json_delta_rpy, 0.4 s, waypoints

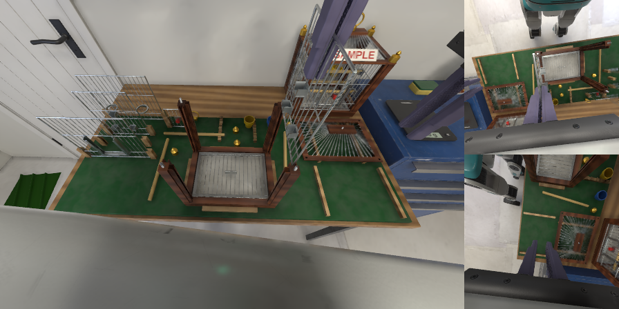R 403 -318 1102, 0 1 -100, 100 9 0, 20. L 397 -85 1210, 3 0 -100, -10 100 0, 3. Base. Head 7 57. Camera 140 8 1350, 54 7 -84, 12 -99 0

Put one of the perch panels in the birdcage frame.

{"right": {"position": {"x": -0.4, "y": 0.0, "z": 0.4}}, "left": {"position": {"x": 5.5, "y": -0.4, "z": -145.8}, "rotation": {"roll": 0.3, "pitch": 1.7, "yaw": 0.0}, "grip": 0.00}, "head": {"pan": -0.1, "tilt": 0.0}}
